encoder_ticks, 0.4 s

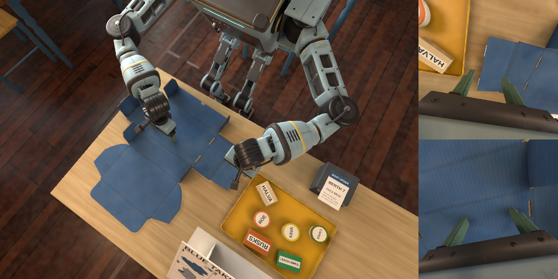R joints 115 9 -91 73 78 -84 68, 595 -17 16, 14 -1 -99, -7 -100 0, 91. L joints 113 50 -76 89 87 -94 34, 569 314 75, 1 -7 -100, -6 -100 7, 60. Torso joints 345. Base. Camera 776 349 946, -26 -20 -94, -54 84 -2
3360,2155,1017,2881,2931,1094,2825,91,3330,2621,1180,3059,3039,975,2438,60,345,0,0,2048

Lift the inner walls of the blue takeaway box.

3355,2156,1016,2880,2929,1102,2823,90,3282,2629,1187,3050,3042,1029,2416,60,345,0,0,2048
